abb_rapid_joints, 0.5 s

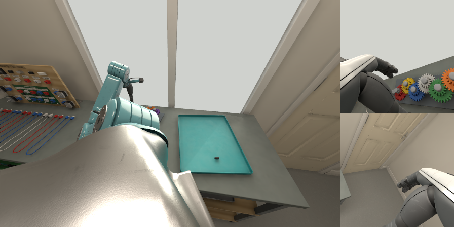R joints 120 26 -61 98 80 -114 66, 459 -111 506, 0 0 -100, 100 0 0, 96, tips 15 -12 123, 21 106 124, 4 106 125. L joints -34 30 90 115 32 -100 33, 56 703 195, 0 0 -100, 1 -100 0, 96, tips 15 12 123, 24 -106 124, 6 -106 125. Torso joints 314. Base. Head 71 42. Camera 93 79 577, 24 71 -66, 95 -32 0
T_ROB_R: MoveAbsJ [120.3,26.0,-61.2,97.6,80.0,-113.7,66.4], vmax, fine, tool0;
T_ROB_R: g_MoveTo 96.0;
T_ROB_R: Set_thumb [15.0,-12.0,123.1];
T_ROB_R: Set_index [21.2,105.6,124.3];
T_ROB_R: Set_middle [4.0,106.3,125.3];
T_ROB_L: MoveAbsJ [-33.9,30.4,90.3,115.5,31.6,-99.8,33.5], vmax, fine, tool0;
T_ROB_L: g_MoveTo 96.0;
T_ROB_L: Set_thumb [15.3,11.9,123.1];
T_ROB_L: Set_index [23.7,-106.0,124.2];
T_ROB_L: Set_middle [6.4,-106.5,125.2];
Set_torso [313.9];
Set_base [0.0,0.0,0.0];
Set_head [71.2,41.6];

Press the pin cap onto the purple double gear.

Stop;
